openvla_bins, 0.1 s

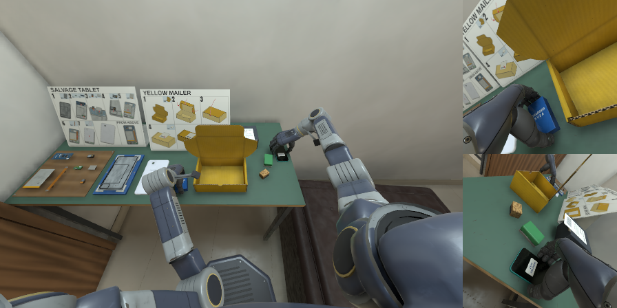R 255 -12 799, -1 60 80, -100 2 -3, 58, tips 15 9 125, 21 83 126, 4 81 125, -12 82 122, -27 82 109. L -217 124 678, 0 64 77, 19 75 -63, 73, tips 15 -3 124, 21 -92 126, 4 -90 125, -12 -90 122, -28 -92 108. Base. Camera 617, 0 -65 -76

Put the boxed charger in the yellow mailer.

128 128 128 128 128 128 105 128 125 128 128 127 128 128 130 128 128 131 128 128 127 128 128 128 128 128 128 128 150 127 135 128 128 131 127 128 121 128 127 122 128 128 128 128 128 128 128
